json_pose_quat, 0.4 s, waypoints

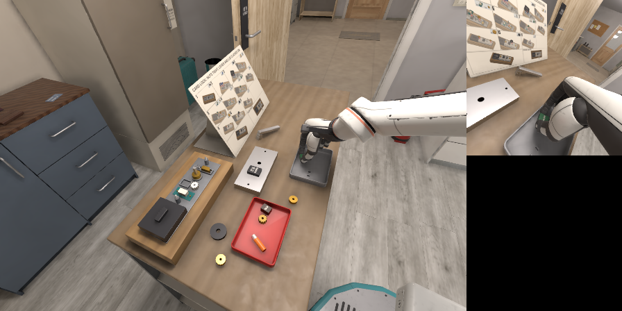R 547 -332 31, 17 7 -98, 49 -87 2, 4, tips 21 48 176, 22 85 177, 9 63 101, -14 57 90, -30 56 81. Base. Camera 444 241 581, 41 -58 -70, -85 -53 -7
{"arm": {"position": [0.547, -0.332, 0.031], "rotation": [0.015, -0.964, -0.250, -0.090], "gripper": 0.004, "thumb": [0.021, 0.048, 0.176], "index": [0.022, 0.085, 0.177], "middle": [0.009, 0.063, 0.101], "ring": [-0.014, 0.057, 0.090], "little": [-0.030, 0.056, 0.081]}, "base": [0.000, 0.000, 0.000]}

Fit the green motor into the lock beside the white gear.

{"arm": {"position": [0.554, -0.324, 0.059], "rotation": [0.015, -0.965, -0.246, -0.090], "gripper": 0.000, "thumb": [0.022, 0.055, 0.174], "index": [0.023, 0.079, 0.176], "middle": [0.009, 0.063, 0.094], "ring": [-0.014, 0.058, 0.084], "little": [-0.030, 0.058, 0.076]}}
